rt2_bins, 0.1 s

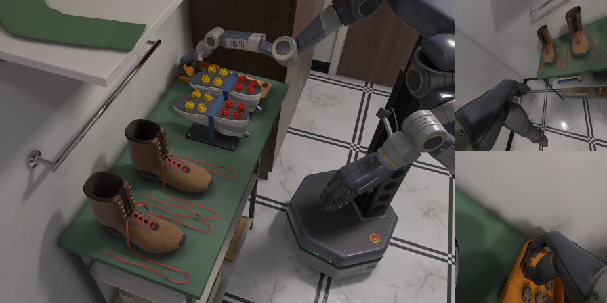R 646 -467 25, 0 1 -100, 83 -55 0, 25, tips 15 26 124, 24 67 125, 7 67 125, -10 42 58, -22 41 51. L 403 441 334, 0 0 -100, -100 0 0, 96, tips 15 12 123, 21 -106 124, 4 -106 125, -13 -107 122, -28 -104 102. Base. Camera 825 924 1144, -16 -63 -76, -97 23 1

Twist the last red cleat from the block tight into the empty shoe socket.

0 128 128 137 128 128 128 176 128 127 128 128 129 128 128 128 128 128 128 130 128 128 128 128 128 128 128 128 128 0 128 128 128 128 128 128 128 128 128 128 128 128 128 128 128 128 128 128
